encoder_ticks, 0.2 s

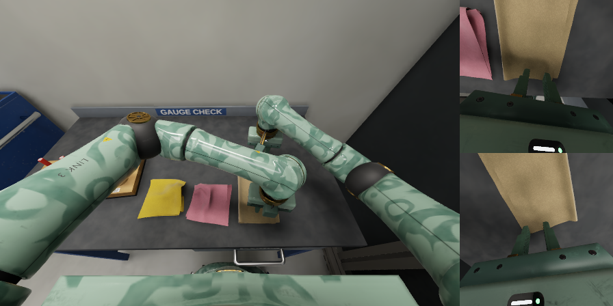R joints 60 20 -55 88 101 -133 -71, 513 -118 871, 0 0 -100, 15 99 0, 28. L joints 85 -7 -101 100 106 -100 130, 303 -103 869, 0 0 -100, -17 -99 0, 28. Torso joints 315. Base. Head 0 52. Camera 150 0 1344, 62 0 -79, 0 -100 0
2728,2274,1427,3047,3194,540,1236,28,3017,1969,895,3183,3255,915,3527,28,315,0,0,2048,2047,2639

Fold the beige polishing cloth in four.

2741,2306,1412,3080,3237,532,1345,28,3023,2007,910,3217,3269,894,3442,28,315,0,0,2048,2047,2638
